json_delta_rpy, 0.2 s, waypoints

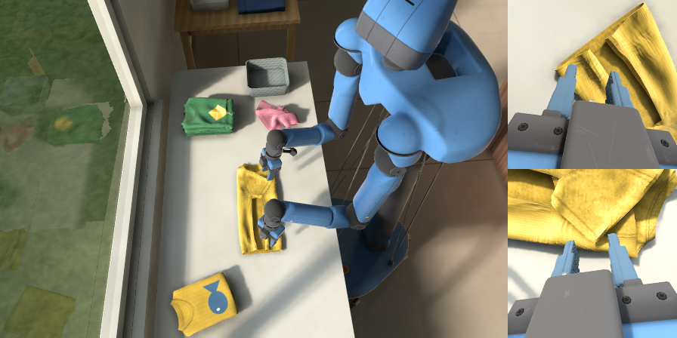R 410 -110 92, 17 0 -99, 23 -97 4, 40. L 466 179 74, 12 0 -99, 61 -79 8, 40. Base. Camera 585 935 1676, -6 -56 -83, -98 18 -5

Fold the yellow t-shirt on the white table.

{"right": {"position": {"x": 10.0, "y": 7.0, "z": 2.7}, "rotation": {"roll": -1.1, "pitch": -1.0, "yaw": 9.0}, "grip": 0.41}, "left": {"position": {"x": -5.1, "y": 1.9, "z": 2.7}, "rotation": {"roll": 0.5, "pitch": -1.0, "yaw": -7.5}}, "base": {"forward": 0.2, "left": 0.2, "turn_left": 0.0}}
